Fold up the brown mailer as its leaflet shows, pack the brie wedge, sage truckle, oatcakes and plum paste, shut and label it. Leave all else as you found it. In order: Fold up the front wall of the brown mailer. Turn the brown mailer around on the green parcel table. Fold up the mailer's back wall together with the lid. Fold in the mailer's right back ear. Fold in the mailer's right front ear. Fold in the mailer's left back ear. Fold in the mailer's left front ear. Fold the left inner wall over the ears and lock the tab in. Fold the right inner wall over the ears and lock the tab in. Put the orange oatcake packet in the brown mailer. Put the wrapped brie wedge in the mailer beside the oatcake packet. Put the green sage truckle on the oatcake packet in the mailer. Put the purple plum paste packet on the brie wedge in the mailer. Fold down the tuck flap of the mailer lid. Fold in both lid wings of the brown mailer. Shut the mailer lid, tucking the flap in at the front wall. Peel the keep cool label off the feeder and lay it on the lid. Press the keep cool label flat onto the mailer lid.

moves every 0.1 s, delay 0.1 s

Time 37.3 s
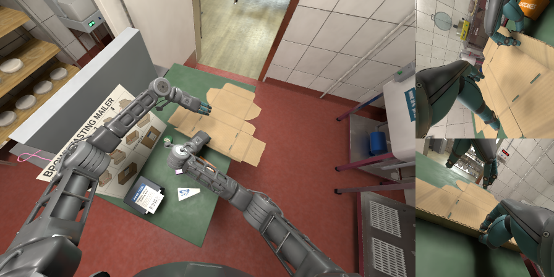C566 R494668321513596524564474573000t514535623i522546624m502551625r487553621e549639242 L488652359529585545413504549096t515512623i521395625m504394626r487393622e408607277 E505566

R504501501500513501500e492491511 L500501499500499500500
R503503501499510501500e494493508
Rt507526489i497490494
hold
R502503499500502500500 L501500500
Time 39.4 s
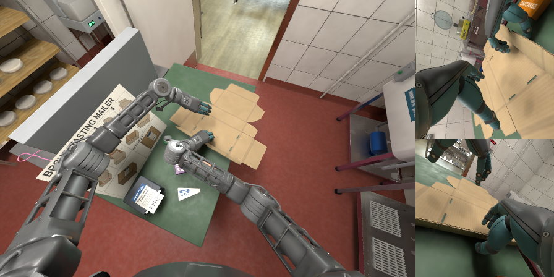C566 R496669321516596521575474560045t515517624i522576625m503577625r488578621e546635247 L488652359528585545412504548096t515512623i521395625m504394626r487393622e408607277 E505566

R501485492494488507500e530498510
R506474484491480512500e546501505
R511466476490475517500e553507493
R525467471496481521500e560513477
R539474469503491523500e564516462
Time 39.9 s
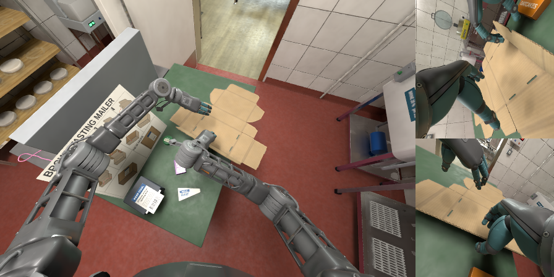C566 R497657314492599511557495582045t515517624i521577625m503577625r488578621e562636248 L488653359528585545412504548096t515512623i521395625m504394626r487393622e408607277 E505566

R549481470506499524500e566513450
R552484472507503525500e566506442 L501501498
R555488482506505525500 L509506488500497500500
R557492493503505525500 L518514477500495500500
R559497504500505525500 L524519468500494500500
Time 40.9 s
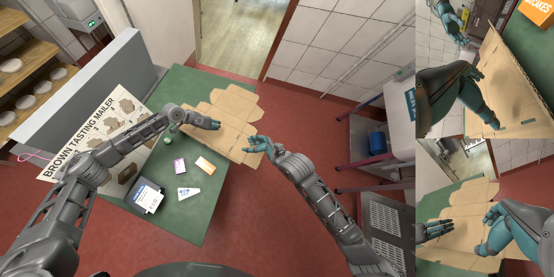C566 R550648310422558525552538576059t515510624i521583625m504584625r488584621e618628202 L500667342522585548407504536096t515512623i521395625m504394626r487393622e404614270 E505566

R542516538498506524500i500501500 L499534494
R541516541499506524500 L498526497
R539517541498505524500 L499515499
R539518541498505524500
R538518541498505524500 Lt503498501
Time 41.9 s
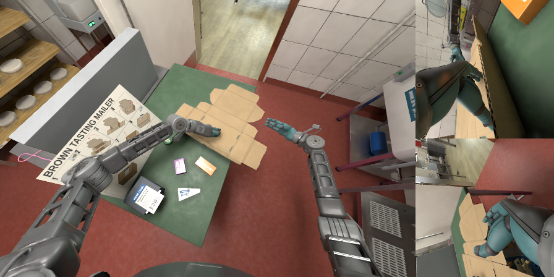C566 R587667349408488538518572567060t515510624i521584625m504585625r488584621e605634225 L501678339522584549407503536096t512514622i520393624m504394626r487393622e405619267 E505566

R472535518 Lt507496502
R460517524 Lt508496502i503500500
R461504524 Lt509495502
R470499518500500498500 Li503500500
R484484506503498494500 Lt509495502i503500500
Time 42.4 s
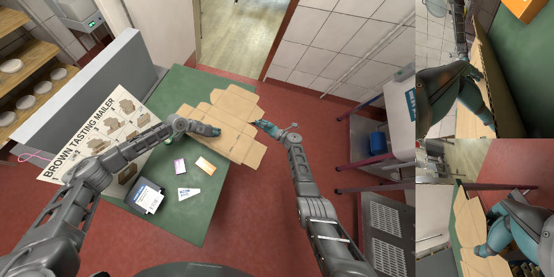C566 R571678359409486539518573566060t515510624i521584625m504585625r488584621e591635241 L501678339522584549407503536096t513514622i521394624m504394626r487393622e406619267 E505566

R492465497506494489500 Lt509494502
R495456488509492485500
R491455483510491484500i500498500 Lt509494502
R487460476511490482500i500496500
R484463471513488481500i500494500e528494475 Lt509493503
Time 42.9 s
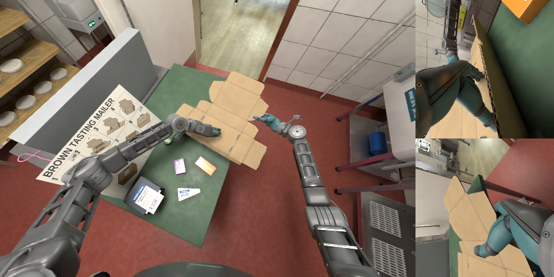C566 R566661356404503528525559577063t515510624i521589625m504585625r488584621e598635234 L501678339522584549407503536096t514514622i522394624m504394626r487393622e405619267 E505566

R482469467514487481500i499492500
R480474464516487481500i499491500 Lt510492503i501500500
R478481460517487482500
R477487458518487483500i499492500
R477494457519488483500 Lt510492503
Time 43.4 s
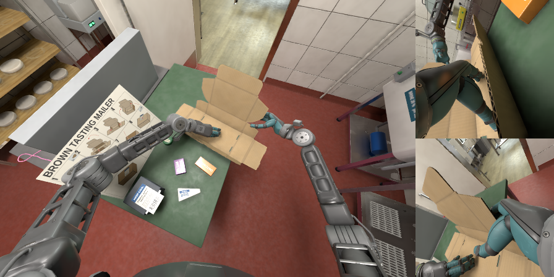C566 R556648338406531513521526594061t515509624i521585625m504585625r488584621e610632220 L501678339522584549407503536096t514513623i522394624m504394626r487393622e405619267 E505566

R476500457519489482500
R477508458519490482500i500494501
R478514460519492482500i500495501 Li501501500
R482516467517494485500 Lt510491503
R487514475512495489500i500497500
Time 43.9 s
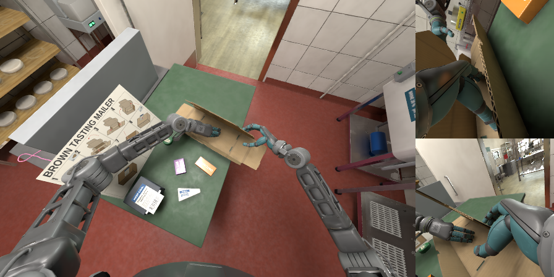C566 R545652318418556513507488599059t515509624i521582626m504585625r488584621e615631204 L501678339522584549407503536096t514513623i521394624m504394626r487393622e405619267 E505566

R494509487506497494500 Lt511491503i501501500
Ri500499499 Li501501500
hold
R501499501499500501500t500506500i500498499m500496500r500495500 Li501500500
R509492515491503508500i500499500m500489500 Lt511490502i501499499
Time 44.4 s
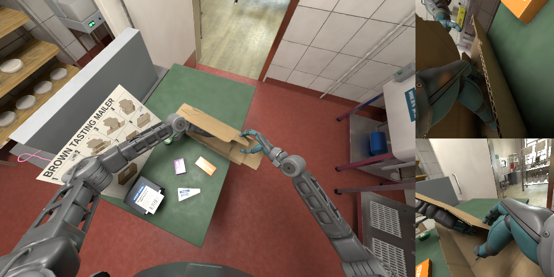C566 R543655314422561515503480598059t515510624i521582625m504585625r488585621e615631199 L501678339522584549407503536096t514513623i521394624m504394626r487393622e406619267 E505566

R520484532482506517500t500506500r499500500
R530484543478509522500t500504500i500501500m500503500r500502500 Lt512490502
R536491543477511522500t500504500 Li501498499
R539501540477512521500t500499500i500499500m499500500r501500500 Lt512489503i501498499
R541506537478513520500t500505500i500495500m500493500r500499500 Li501498499
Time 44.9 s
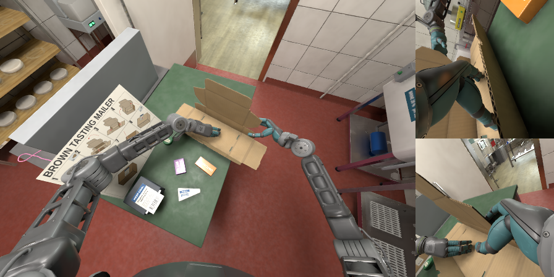C566 R555649331408538510517515597050t515518624i521582625m504583625r488583621e614632211 L501678340521584550407502536096t514513622i521393624m504394626r487393622e405618267 E505566

R545514529481512519500t500506500i500494500
R547521519483512517500t500508499i500494499m500495499r500499500
R536528509485514507500t500508499i500494500m500495500r500498500 Lt512489503i501497498
R520529502485517495500t500508499i500494500m500496500
R501526496487515484500t500494501i500500501m500501501r500493500
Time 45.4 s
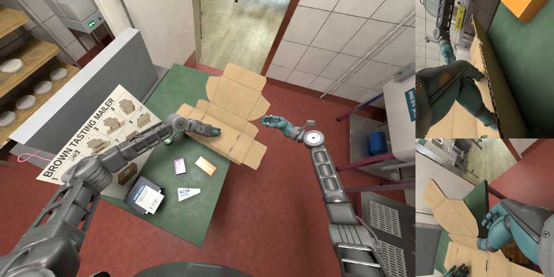C566 R575657343405519523530549582032t515526623i521573625m504573625r488582622e611631221 L501678340521584550407502536096t515513623i521393624m504394626r487393622e405618267 E505566

R488520493489512479500e518484497
R479516492491511477500
R477516492491511475500 Li501497498
R475518492490512473500 Lt512489503
R478516494490512474500
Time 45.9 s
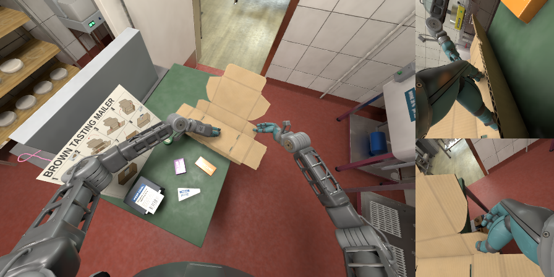C566 R568669340426558534564544562040t515519624i521574626m504574625r488575622e616628220 L501678340521584550407502536096t515512623i521393623m504394626r487393622e405618267 E505566

R482514496492510478500 Li501497498
R488509497495507486500
R495504498498503493500 Lt513490503
hold
hold
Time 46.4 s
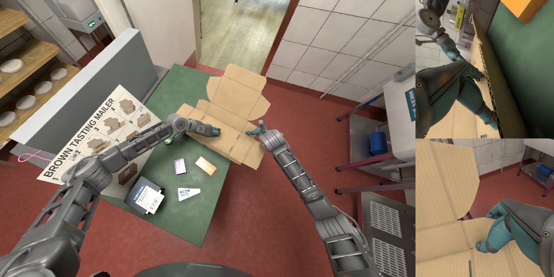C566 R562675339450579536582530549040t515519624i521574626m504574626r488575622e606634226 L500678340521584550407502536096t515511623i521392623m504394626r487393622e406618267 E505566

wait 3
R501501498 Lt513491503i500497498
hold
hold
R500499497
R498492488501497498500 Lt513492502
R496485478502492495500e517492488
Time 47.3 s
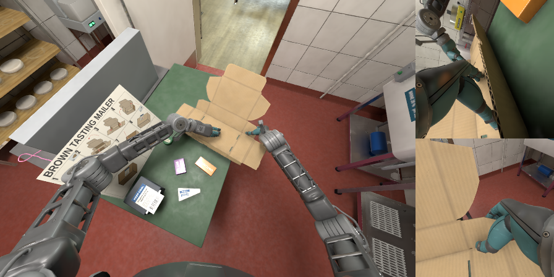C566 R562675338449579535581530550040t515519624i521574626m504574626r488575622e606634226 L500678340521584550407502536096t515512623i521392623m504394626r487393622e406618267 E505566

R493482475505483490500e524486486 Li501497498
R490482478508475485500e526483488
R485484483510471482500e522483492
R481486488510471482500
R474488498509476486500i501499499
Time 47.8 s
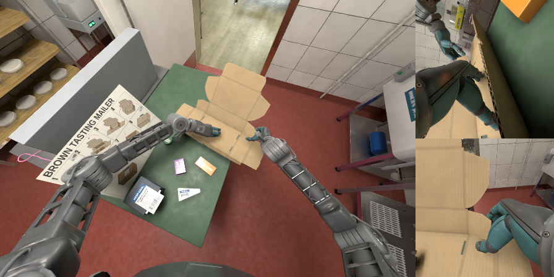C566 R558667328456585529565508575041t515519624i521575626m504574626r488575622e616627221 L501678340521584550407501536096t515512623i521392623m504394626r487393622e405618267 E505566

R469490506507482490500 Lt512491503
R467496513507492493500 Li501496498
R470503519507500494500
R475511523507504493500
R482514526506504490500e468513522
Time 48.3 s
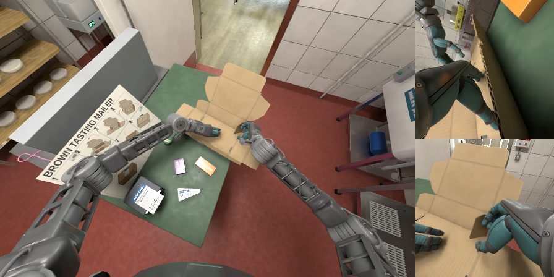C566 R544664332465588531544486589040t515519624i521574625m504574626r488575622e610630227 L501678340521584550407502536096t515512623i521392623m504394626r487393622e405618267 E505566

R489515521504503490500e475508520
R494512516502503491500
R498508507501502495500i500500501
R501502499500500499500
R511492483497498506500
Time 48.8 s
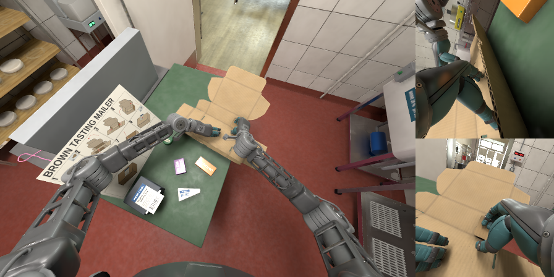C566 R538669343480590538546474585040t515519624i521574625m504574625r488575622e599634235 L501678340521584550407502536096t515512623i521392623m504394626r487393622e406618267 E505566

R521484469495496512500 Lt512492502
R532485463494496513500
R537491465494496509500e546474469 Li500497498
R536497464495496505500e544469468
R533501461498495503500
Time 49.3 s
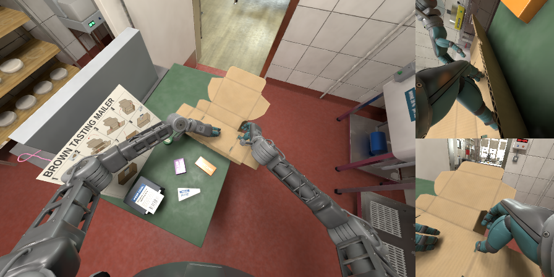C566 R549664330465589530544487589040t515519624i521574626m504574625r488575622e615627223 L501678340521584550407502536096t515512623i521392623m504394626r487393622e405618267 E505566

R523503454502492501500
R513504450504490500500
R502504448505489499500
R494506450505491499500 Li501496498
R481511456503494500500
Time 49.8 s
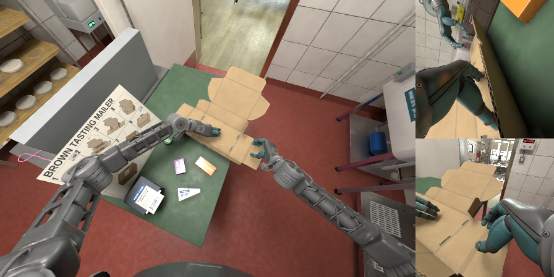C566 R559665307460587528532485594040t515519624i521574626m504574626r488575622e632611204 L501678340521584550407501536096t515513623i521392623m504394626r487393622e406618267 E505566

R469515465501497500500e491515486
R459514482e480533497
R457510498e472541506
R464505509e473536512
R476501514500500500500
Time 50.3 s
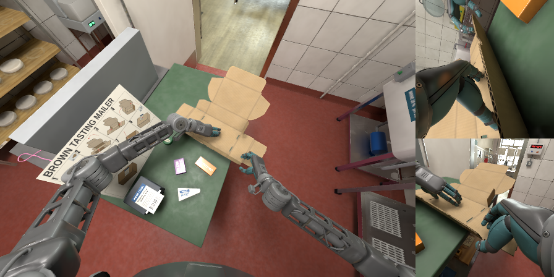C566 R543670293458586528526482595040t515519624i521574626m504574626r488575622e626620198 L501678340521584550407501536096t515512623i521392623m504394626r487393622e406618267 E505566

R496494518499501500500
R509488522498503501500
R513486526496504501500
R507487529495505501500 Li502497498
R497488530495505501500 Lt513491502
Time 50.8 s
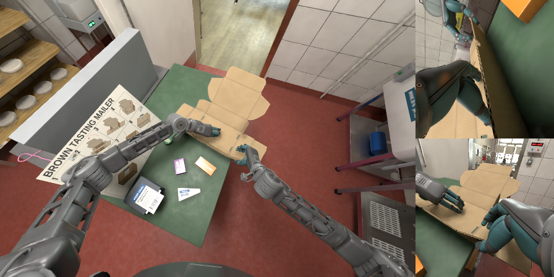C566 R540667303458587527529485594041t515518624i521574626m504574626r488575622e621625206 L501678340521584550407501536096t515512623i521392623m504394626r487393622e405618267 E505566

R489490529495506501500t501503500
R480494525495506502500e474516530
R474499520495506502500t502504500e471516528
R471504512495506502500e469517522 Li501497498
R470508504496505501500t503503500e469517516 Lt512492502
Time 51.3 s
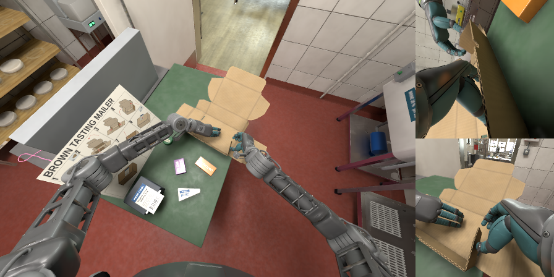C566 R533663317458588523539494592041t513519624i521574626m504574626r488575622e610632220 L501678340521584550407501536096t516513623i522392623m504394626r487393622e406618267 E505566

R474510497497504501500
R482508495498503501500t502500500 Lt512493502i500497498
R491505495 Lt512494501
R500501497t500501500i500498500m500499500r500497500 Lt511495501
R518493498502498499500t500505499i499496499m500498499
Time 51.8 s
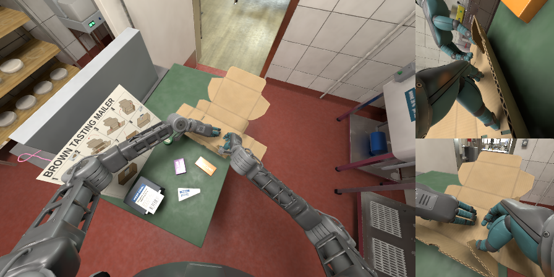C566 R522666318458588521545499590037t516522624i521574626m504574626r488575622e599638225 L501678340521584550407501536096t515513623i521392623m504394626r487393622e406618267 E505566

R534483497505496497500t500509498i499493498m500497499 Lt512495501
R537472489506497496500t499498500i500499500m500498500 Lt512496501
R524467480506500495500e527484487 Lt512496501
R500473475507503494500 Lt512495501i501496498
R478485475507504494500t500498501i500501500
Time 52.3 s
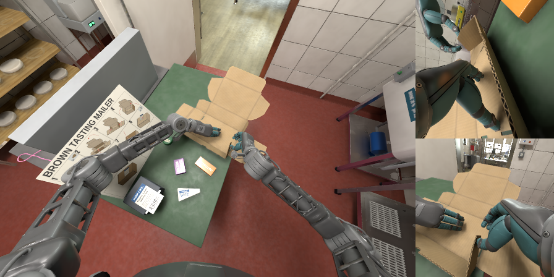C566 R534656314462588527542490590032t515524624i521570625m504572625r488572622e611632219 L501678340521584550407502536096t515514622i521393624m504394626r487393622e405618267 E505566

R461498479507504495500
R453507483506504495500e459525506 Li501496498
R451513487506504495500e455523508 Lt511496501i501496498
R453516490506503495500t500506500i500495500m500495500r500495500e457519507
R465525501504502496500e466512505 Lt510496501i501496498
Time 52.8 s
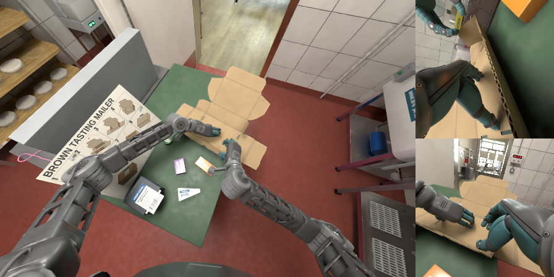C566 R517655305473588540546476585034t515522625i521571625m504571625r488572622e596641220 L501678340521584550407501536096t515513622i521392623m504394626r487393622e406618267 E505566

R479534512502501498500t500506500i500495500m500495500r500495500e478506506 Lt509495501
R492533517501501499500t500505500i500495500m500495500r500495500e489502505
R499525514t500505500i500495500m500495500r500495500 Lt508496501
R502513508t500505500i500495500m500495500r500495500
R503504503499500501500t500505500i500495500m500495500r500495500 Lt507496501i502497498
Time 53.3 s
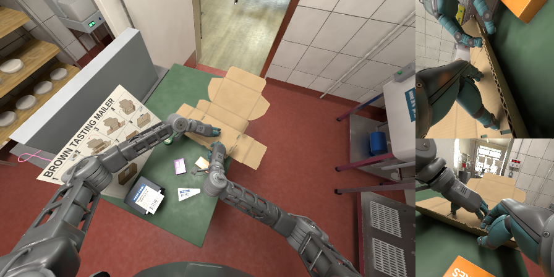C566 R507669310478587544547470583018t515531625i521563625m504563625r488564622e585645223 L500678340521584550407501536096t514513622i521392623m504394626r487393622e406618267 E505566

R502500501498500501500t500505500i500495500m500495500r500495500 Lt507496500
R502499501t500505500i500495500m500495500r500495500 L499506498t504487504i501504501m500506500r500506500
R502499501499500501500t500506500i500495500m500495500r500495500 L497488502t502480503i500513502m500512500r500512500
R502499501499500501500t500506500i500494500m500495500r500495500 L494467507i500513502r500512500
R501499501498500501500t500502499i500498499m500499499r500495500 L487452516t500489500i500513501m500511500r500512500
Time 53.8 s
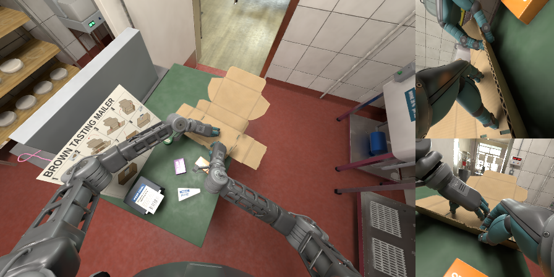C566 R507670311477587543548472583003t515538625i521555626m504556626r488557622e585645223 L500677340521585549407502536092t515505625i521397625m504400626r488400622e405618267 E505566

R501499502t501514494i499494497m500496497r500497499 L481452522t500494499i500511500m500511500r500512500
Rt503526488i499488494m500493496r500495498 L481463519t500492499i500511500m500512500r500512500
Rt504532483i499484492m500491495r501494497 L486474513t500489500i500510500m500512500r500512500
Rt504530485 L492486507t500491500i500511500m500511500r500506500e496491504
Lt500498500i500504500m500506500r500505500
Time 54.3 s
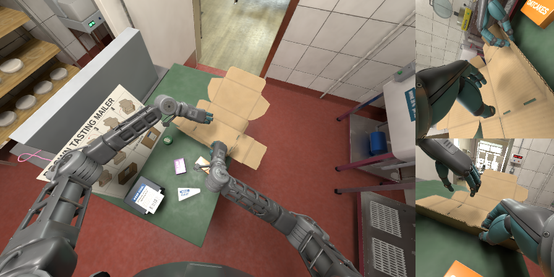C566 R508669312476588541548474584000t515541624i522553625m504554625r487555622e586644224 L493656348522585548407504536054t515486624i521417626m504418626r488419622e401610271 E505566

Rt503530485 Lt500498500i500505500m500504500r500504500
Rm501493497 Lt500496499i500504499m500502499r500503500
Lt501483497i500511498m500505498
Lt500496500i500503500m500502500
R499500501 Lt500504501i500498501m500499501
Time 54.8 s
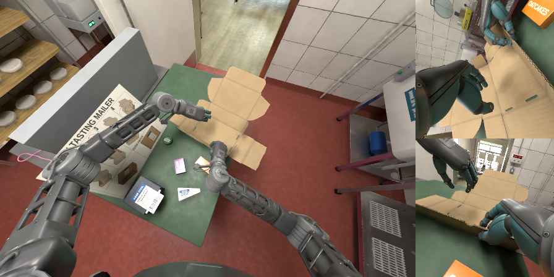C566 R508669312476588541548474584000t516540624i525552624m504554624r488554622e585644224 L492655349522585548407504536035t515477624i521428625m504427625r488425622e400609271 E505566

hold
R499500501
Rt502531484i494484492
hold
hold
R506499498500497500500 L497502504491487496500
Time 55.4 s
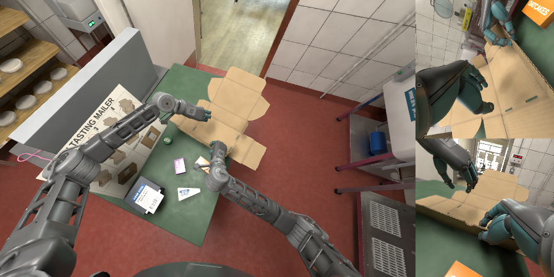C566 R508669312476588541548474584000t517540624i527551624m504553624r488553621e585644224 L492655349522585548407504536040t515480625i521426626m504426626r488425622e400609271 E505566

R513498496500494500500i493483491 L493503508482475493500
R524498494500491500500 L492504510478469491500
R531500493500489500500e545482490 L492504510478468490500
R535502492499488500500i499484493r501495497e550476489 L492505509478468490500
R533504492499488500500 L491505509477468490500
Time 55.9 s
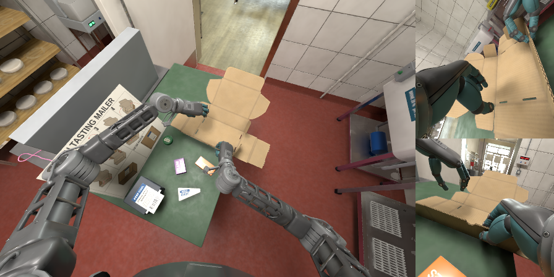C566 R516668310471588538538474589000t515541624i519553624m504554624r488553621e598640221 L488657352516594531402519494040t515481625i521426626m504426626r488425622e399610270 E505566

R521507495 L490505510477468491500
R509511498i503485493r500496498 L490506510478468491500
R502511499499500500500 L490506510478468491500
Ri502483493r500498499 L490506509478468490500
L490505509478468490500
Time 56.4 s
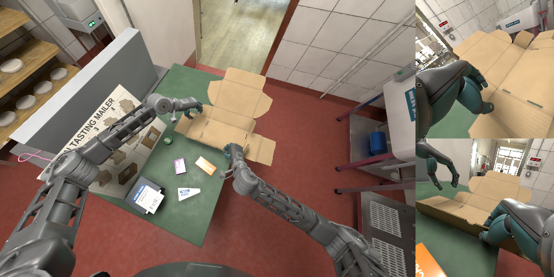C566 R524669308466587535527473592000t516541624i518553624m504553624r488553620e610633217 L484660356523597504426520435040t515481625i521426626m504426626r488425622e399610269 E505566

L489506509478468490500e500500501
R500509500 L489506509477468491500
L489505509477468491500
L489505509478468490500
L489507508479469491500
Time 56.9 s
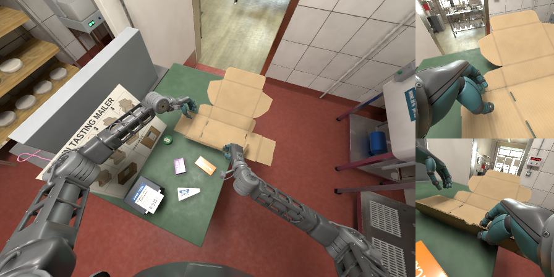C566 R524669308467587535528473592000t519540624i525552625m504553624r488553620e610633217 L479662359543589485476496403040t515481625i521426626m504426626r488425622e399611270 E505566

L491505506482474493500
L494503505487481495500
L496501503493490497500
hold
hold
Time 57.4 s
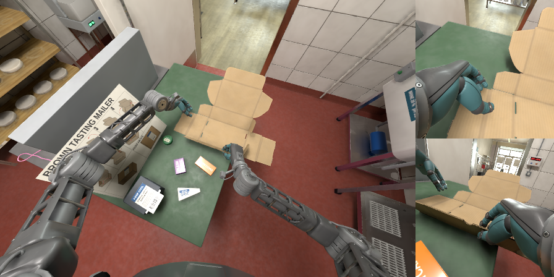C566 R524669308467587535528473592000t519540624i525552625m504553624r488553620e610633217 L476664362559579483512470405040t515481625i521426626m504426626r488425622e401612270 E505566

L500500500500500500500
Ri494484491m501493497 L502501502
L510508514500501500500
L519514527
L526518533500502500500
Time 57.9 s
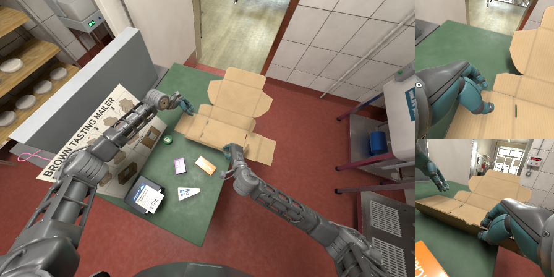C566 R524669307467587535528473592000t518540624i524552624m505553624r488553620e610633217 L478666366559579482512469406040t515481625i521426626m504426626r488425622e404612272 E505566

L528518529501502500500
L533515513
L534510496501501500500
L517503486504506501500e494503495
L496497482509512502500
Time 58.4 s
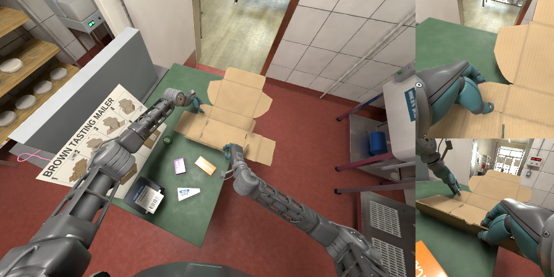C566 R524669308467588535527473592000t518541624i523552624m505553624r488553620e610633217 L493673373559578481509470405040t515481625i521426626m504426626r488426621e425612279 E505566

L487490481514519502500
L492484480518525502500
L500482482520528502500
L507483482519527502500i501501499
Rt499530484i496484492 L517486482515522501500
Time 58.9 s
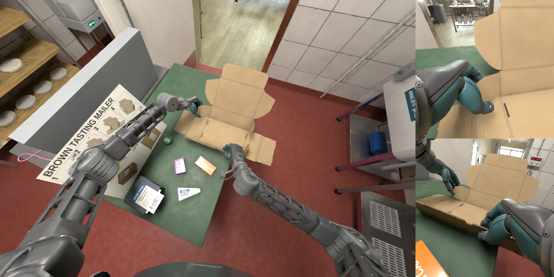C566 R524669307467588535527474592000t518540624i523552624m505553624r488553620e610633217 L490667364548586483471497404040t515481625i520425626m504426626r488425622e412614274 E505566

L526491482511515500500
L531498485509506499500i501502500
Ri494483492 L534505488509500498500t499500500
L534513491509497499500i501504500
Ri494481491 L532518496510496501500
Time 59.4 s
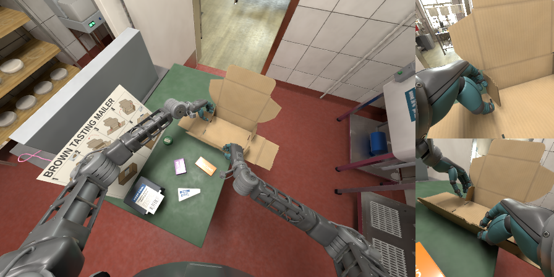C566 R524670308467588536528473592000t519541624i525554625m505553624r488552620e610634217 L504665357546589493457516411040t515481625i521426625m504426626r488425622e412617271 E505566

L525517500510496503500
L514513501507498503500
L490498501498501500500
L467485501489504498500
L453481507487504498500i500499501
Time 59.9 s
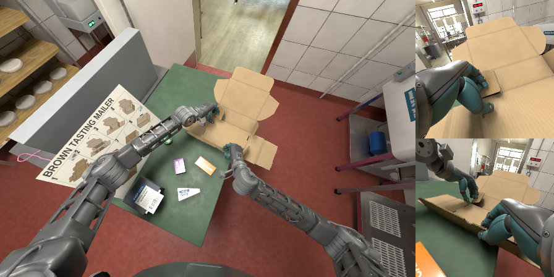C566 R524670308467587536528473592000t518541624i522554625m505554624r488552620e609634217 L509669358544590501458522412039t515481625i522427625m504426626r488425622e417621270 E505566

L451488510489504499500
L450495507493504499500i499499500
Rt498530485i497481491m500492496 L449500499497506499500e475493492
L451503487501508498500
L454503476503510497500
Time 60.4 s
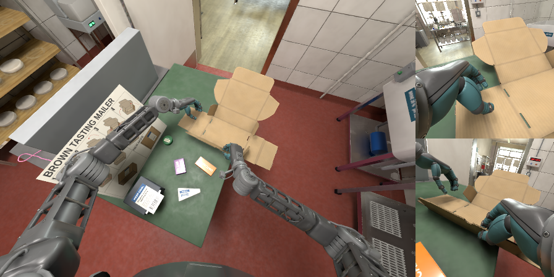C566 R524670308467587536528473592000t518541624i523554625m504553624r488552620e610634217 L483665359545588485451511413040t515481625i521426625m504426626r488425622e405614270 E505566

L458504468504510496500
L464506463504509496500
L476511457502506497500
L491514453
L510514455e480499477
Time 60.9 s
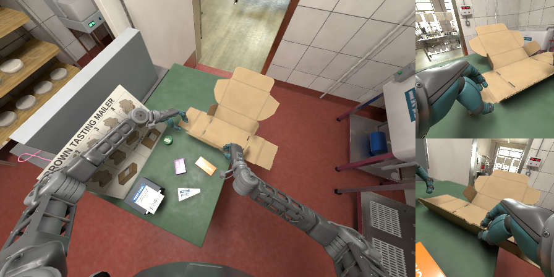C566 R524670308467587536528473592000t518541624i523554625m504553624r488552620e610634217 L466668341548586484440519422040t515481625i521426625m504426626r488425622e388616255 E505566

L524512462
L530506475
L527501488
L520495506499499501500
L514490520498498502500
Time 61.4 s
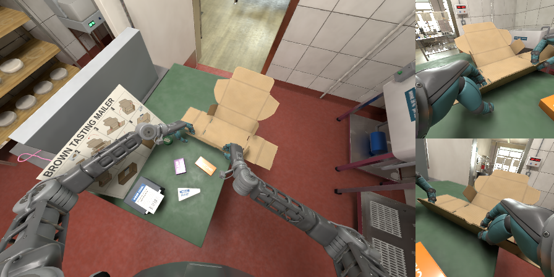C566 R524670308467587536528473592000t518541624i523554625m504553624r488552620e610634217 L477671328548586484440518422040t515481625i521426625m504426626r488425622e383617249 E505566

Rt497530484i496480490 L516486526497496502500
L521487522496495503500
L527490515496495503500
Ri498481491 L531492508496494503500
L534497498496494503500t502497500
